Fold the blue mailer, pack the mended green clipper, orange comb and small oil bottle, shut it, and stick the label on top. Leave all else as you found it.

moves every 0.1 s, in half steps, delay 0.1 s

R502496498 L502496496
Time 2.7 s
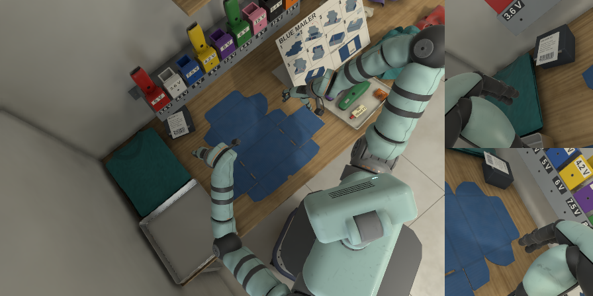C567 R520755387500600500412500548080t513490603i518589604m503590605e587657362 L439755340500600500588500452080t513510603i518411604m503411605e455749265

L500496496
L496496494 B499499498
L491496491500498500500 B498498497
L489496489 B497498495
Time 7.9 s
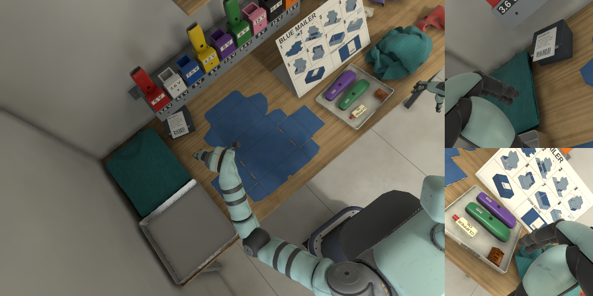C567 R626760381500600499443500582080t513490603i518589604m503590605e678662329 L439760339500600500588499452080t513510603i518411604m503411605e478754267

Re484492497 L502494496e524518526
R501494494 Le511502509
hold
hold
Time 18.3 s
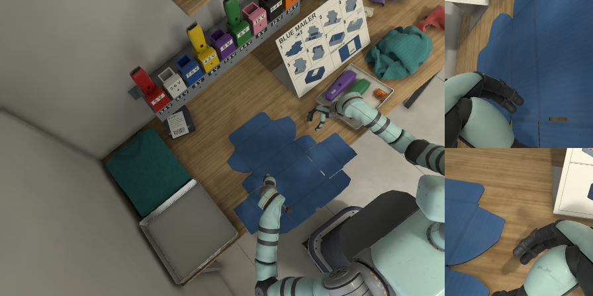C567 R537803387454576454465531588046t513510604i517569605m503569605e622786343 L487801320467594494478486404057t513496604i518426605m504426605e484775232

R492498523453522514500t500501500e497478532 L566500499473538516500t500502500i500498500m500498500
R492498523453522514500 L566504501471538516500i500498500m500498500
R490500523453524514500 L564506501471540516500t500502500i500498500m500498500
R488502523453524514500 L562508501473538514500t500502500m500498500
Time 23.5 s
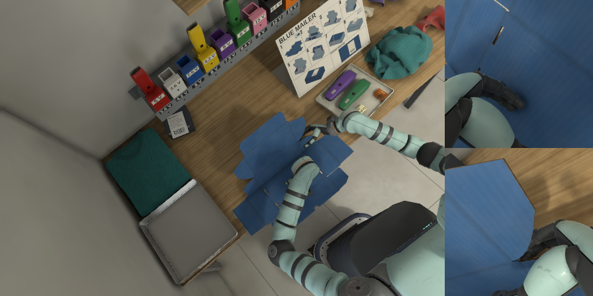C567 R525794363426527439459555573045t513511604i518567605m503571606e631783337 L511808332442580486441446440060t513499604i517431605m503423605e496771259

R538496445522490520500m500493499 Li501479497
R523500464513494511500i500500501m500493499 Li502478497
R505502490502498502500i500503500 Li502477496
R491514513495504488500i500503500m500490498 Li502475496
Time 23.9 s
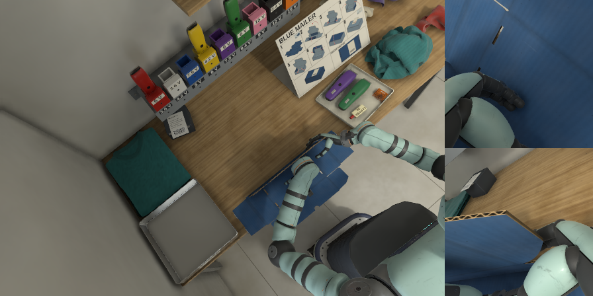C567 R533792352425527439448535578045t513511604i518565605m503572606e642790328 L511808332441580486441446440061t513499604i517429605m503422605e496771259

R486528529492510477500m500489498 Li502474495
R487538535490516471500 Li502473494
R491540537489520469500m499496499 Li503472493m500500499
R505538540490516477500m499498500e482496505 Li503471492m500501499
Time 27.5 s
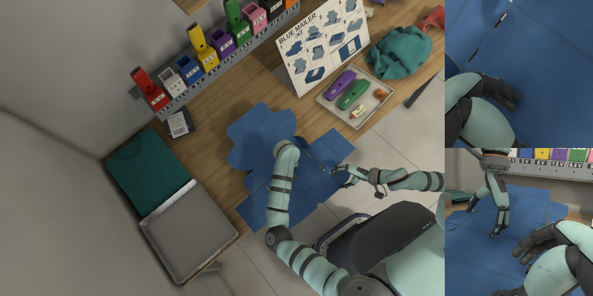C567 R555805324429568480446466577043t513511604i518567605m503568606e671792306 L504805336454582468432443453066t513499604i518419605m503422605e496762269

R504514478 L500520498
R500504498500500502500 L496520498
L494516497
Li501495501m500497501
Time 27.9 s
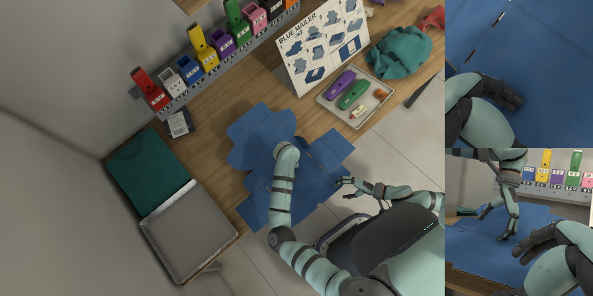C567 R557810317423563489450453572043t513511604i518567605m503568606e673792291 L505808336455583468431445453061t513500604i517426605m504425605e497763270

Li501493501m500496501
Lm499495501
Li500491500m499494501
R496500498 Li500490499
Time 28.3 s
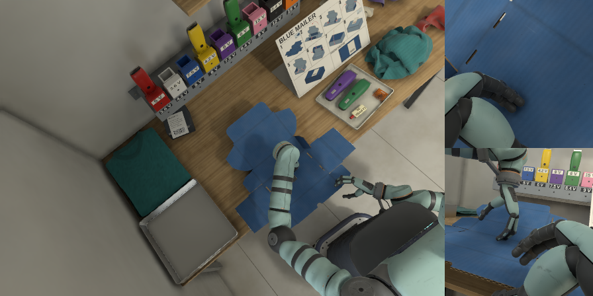C567 R557810317423563488450453573043t513511604i518567605m503568606e674792291 L505808336455584469431445452061t513500604i518427606m504425605e497763270

R492500499 Li500489499m499494500
Lm499494500
Li500488498m500493500
Li500487498
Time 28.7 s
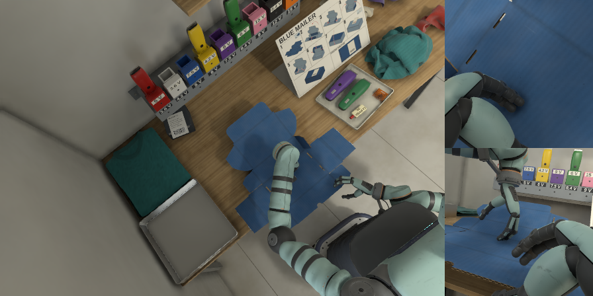C567 R556810317423563488450453573043t513511604i518567605m503568606e673793291 L505808336455584469431445452062t513500604i518426606m503424605e497763270

hold
R495504506 Li500486497m500493500
R486518521500496498500
R479526532500494498500 Li500485497
R473516536500494500500 Lm500493500
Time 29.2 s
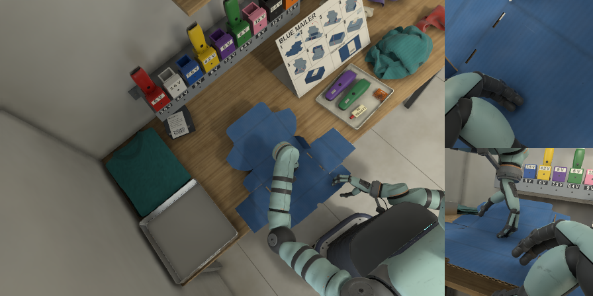C567 R554813320424564487448453572043t513511604i518567605m503568606e672793294 L505808336455584469431445452063t513500604i518425605m503423605e497764270

R473496532500496500500 Li500485497
R480474522e488498549 Li500484497
R485454517e494494547
R482438522 Li500483497m499493501
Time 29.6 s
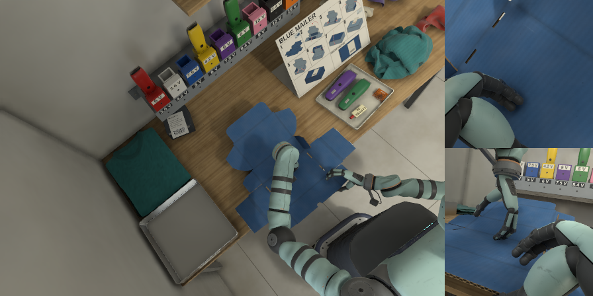C567 R550811325424564485447453570048t513506604i518567605m503568606e668793305 L505808336455584469431445452063t513500604i518425605m503423605e497764269

R476436528t500507500
R467444539t501509500 Li501483497m500493501
R458458550t501511500
R455476558t501512500 Li501482496
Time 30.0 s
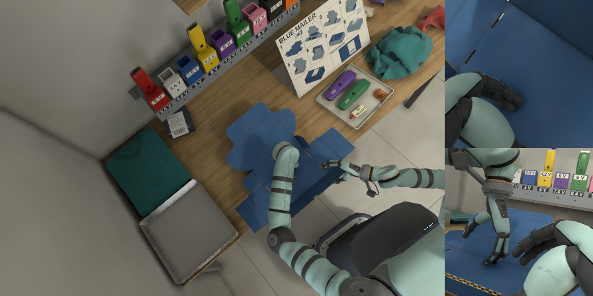C567 R545799332424564485447453570050t512504604i518567605m503568606e664792316 L504808336455584469431445452064t513500604i517424605m503422605e497763269

R453494560t501513500
R455516558t500512500 Li501482496
R460532551t499511500
R471540537 Li501481496
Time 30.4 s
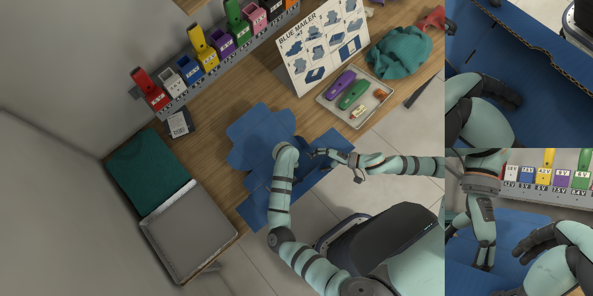C567 R535800344424564485446453570045t514510605i518567605m503568606e655790326 L504808336455584469431445452064t513500604i517424606m503422605e497763269

R482536522
R487530513 Li502481495m501494501
Rt488509500 Li503481495
Rt482509500
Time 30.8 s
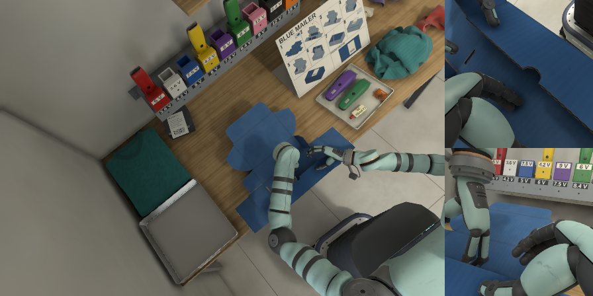C567 R534804347424563483446454571044t528511604i518567605m503568606e651789329 L504807335454583469432445452065t513500604i516424606m502421605e497763269

R497510508502502498500t485504501 Li504481495
R521494506492502495500t484505500m500499499 Lm502495501
R547482504481500492500t482502500m500499500e549472534 Li504480495
R564486495471498488500t488505500i500496500m500498500e562460543
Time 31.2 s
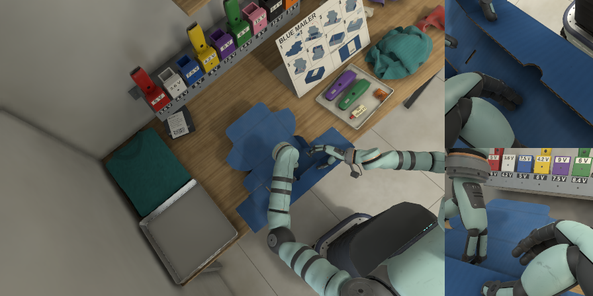C567 R537803347426564479445460573041t522513605i518567605m503567605e653788331 L504808336455584469431446452065t513500604i518423605m504422605e497763269

R567496488463498485500t495510498i500492499m500496499
R561512489462498483500t498508499i500494499m500497499
R552524498465496485500i500496500m500497500 Li502479494m500494500
R535528507471496488500t499504500i500497500m500497500
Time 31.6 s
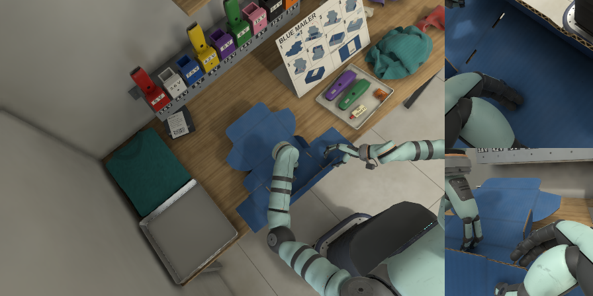C567 R551804345433564461441487580030t514520604i518561604m503564604e666779339 L504807336455584469431445452064t513500604i518424606m504422606e497763269

R514522519479498492500t500505499i500497500m500496500
R482508530t500507499i500495500m500496500 Li501479494
R459498534t500508498i500495499m500496499 Li501478494m499495500
R445492519500500498500t500509498i499495499m500496499
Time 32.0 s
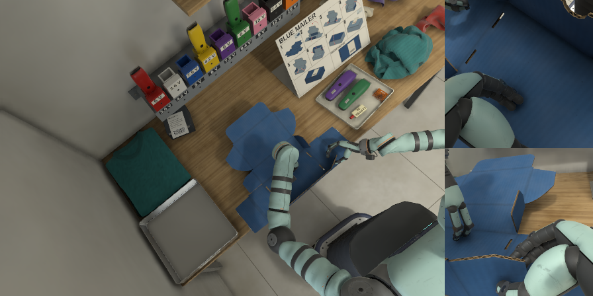C567 R551807350437561453439499580023t513522604i518557605m503560605e667771347 L504808336455584469431445452064t513500604i518423605m504422605e497763269

R441492495t499496501i500503501m500500501
R448490474t500493502
R456490459t500491502
R470496448498500504500t501493501 Li501477493
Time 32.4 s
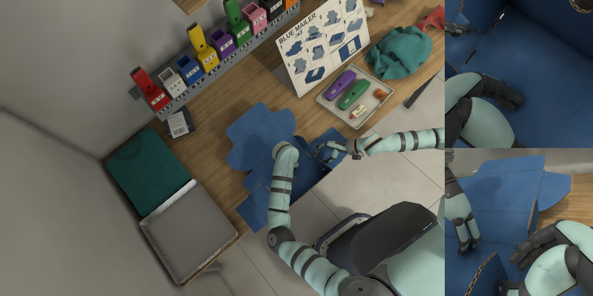C567 R540806348437562452439500580024t512522604i518558605m503559605e656774348 L504808336455584469431445452064t513500604i518423605m504422605e497763269

R483502443497500506500t501496501
R495506444496500504500
R502508450496500504500e505524465
R502504472t501499500 Li501477494
